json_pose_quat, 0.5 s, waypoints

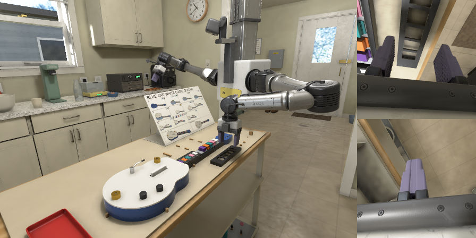R 479 -361 333, 52 2 -85, 10 -99 4, 0. L 364 343 87, 0 0 -100, -45 89 -1, 61. Base. Camera 914 1015 436, -39 -88 -27, -91 41 -3
{"right": {"position": [0.479, -0.361, 0.333], "rotation": [0.006, 0.961, 0.054, 0.270], "gripper": 0.000}, "left": {"position": [0.364, 0.343, 0.087], "rotation": [0.001, -0.231, 0.973, -0.003], "gripper": 0.061}, "base": [0.000, 0.000, 0.000]}

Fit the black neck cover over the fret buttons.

{"left": {"position": [0.370, 0.340, 0.024], "rotation": [0.000, -0.219, 0.976, -0.003], "gripper": 0.070}}
